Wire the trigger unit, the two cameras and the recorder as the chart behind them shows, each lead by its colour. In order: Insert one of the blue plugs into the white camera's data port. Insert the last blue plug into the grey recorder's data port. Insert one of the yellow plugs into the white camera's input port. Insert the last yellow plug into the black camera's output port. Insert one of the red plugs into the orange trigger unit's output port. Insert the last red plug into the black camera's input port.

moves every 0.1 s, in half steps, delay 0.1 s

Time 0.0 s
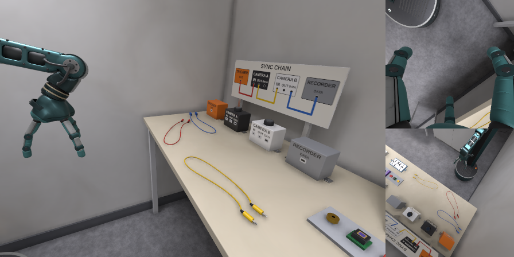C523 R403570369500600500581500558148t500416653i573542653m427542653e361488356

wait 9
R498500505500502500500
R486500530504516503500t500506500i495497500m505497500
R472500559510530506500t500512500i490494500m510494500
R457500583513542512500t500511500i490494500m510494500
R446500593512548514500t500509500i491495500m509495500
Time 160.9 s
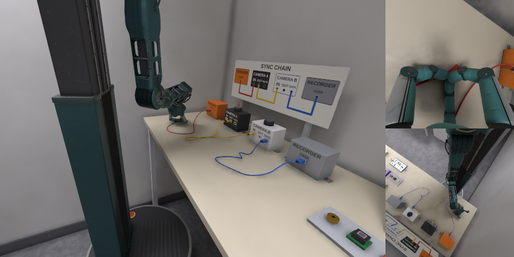C523 R486592500521581555595470507002t500489637i504503633m490506636e463537409

R501462502i499499500m505497497
R500474500
R500490500
Rm506497496
hold
R506496499499504498500
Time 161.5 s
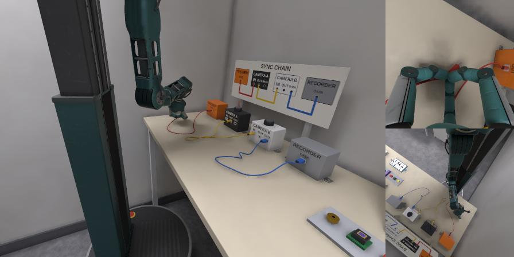C523 R486586500521581555595471507002t500489637i504503634m490506637e463537409

R534484492496516493500
R565470482494528485500
R594468472490542480500
R610472464486550478500
R614482460484554477500t500505497i497499499m506496496
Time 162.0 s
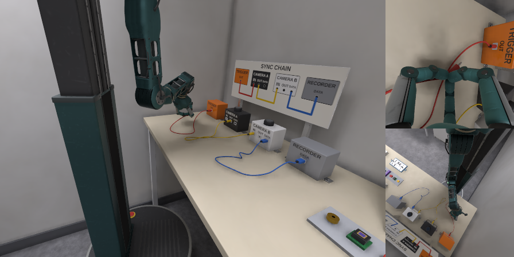C523 R500581496540580544591461488002t500489637i504503634m490506637e463537409

R615492457481554476500t500506496i497498498m507496495
R611502454481554476500i496498498m508496495
R608506456482550478500
R588510479487534484500
R564512507
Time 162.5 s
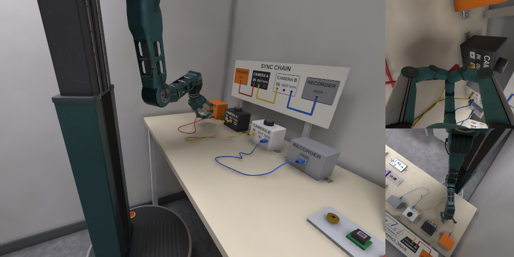C523 R530580484567574507569441458002t500489637i504502634m490506637e468536416

R541512519
R525508514
R513504507t500505497i498499499m506497496
hold
hold
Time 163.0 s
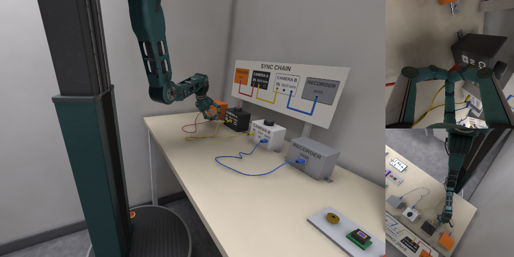C523 R538582486569572504567439457002t500489637i504502634m490506637e473535422

hold
R511500503503498496500
R519502506506498495500
R520504503
R515506499
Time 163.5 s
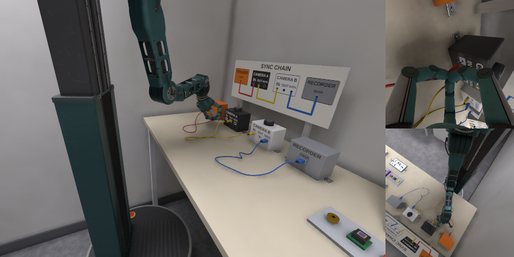C523 R540582487570571507566439456002t500489637i504502634m490506637e473535422

R514504497
R510504497
R506502499
R503500501
hold
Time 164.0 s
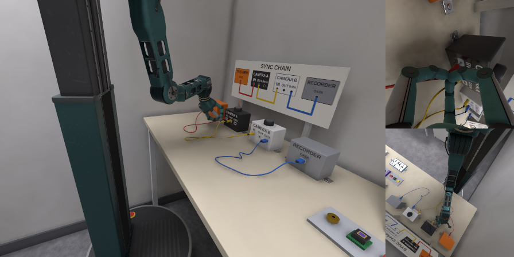C523 R543583487570571507566439456002t500489637i504502634m490506637e474534423

R501500502
hold
hold
R506500504
R510500506
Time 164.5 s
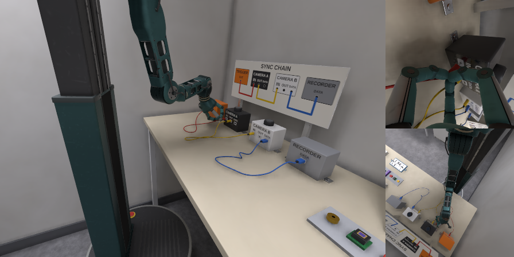C523 R543583487570571507566439456002t500489637i504502634m490506637e474534423

R514498506
R515498508t500506496i497498498m507496495
R518498509i496498497m508495494
R518496509t500507495
R521494510
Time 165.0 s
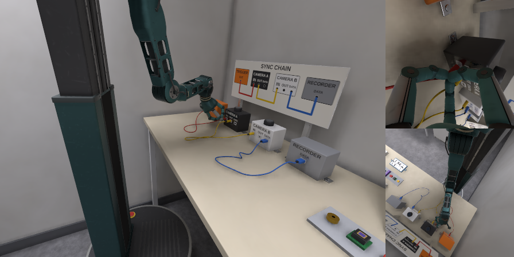C523 R544583488570571506566439457002t500489637i504502634m490506637e476534424

R524494512501500497500
hold
hold
hold
hold
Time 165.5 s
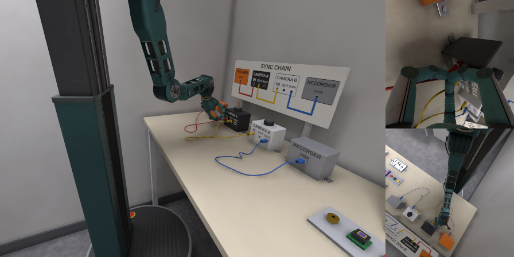C523 R546583489570571506566439457002t500489637i504502633m489506637e477533426

R512498505
R505500502
R502500499
R497502499
R496502497
